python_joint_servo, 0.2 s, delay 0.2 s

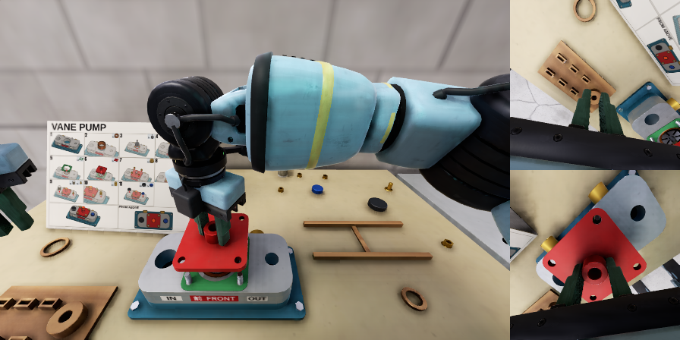R joints 146 1 -92 84 -68 91 -68, 456 73 151, 0 -1 -100, -49 -87 0, 34. L joints 148 70 -87 109 106 -111 -108, 441 386 186, 1 0 -100, 50 -87 0, 14. Torso joints 304. Base. Camera 236 0 408, 86 0 -51, 0 -100 0
right.servo_j([2.545, 0.017, -1.601, 1.469, -1.190, 1.592, -1.179])
right.gripper.move(0.034)
left.servo_j([2.576, 1.223, -1.525, 1.901, 1.855, -1.930, -1.888])
left.gripper.move(0.014)
torso.move(0.304)
base.move(0.000, 0.000, 0.000)

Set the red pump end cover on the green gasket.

right.servo_j([2.534, 0.018, -1.607, 1.480, -1.198, 1.582, -1.171])
right.gripper.move(0.000)
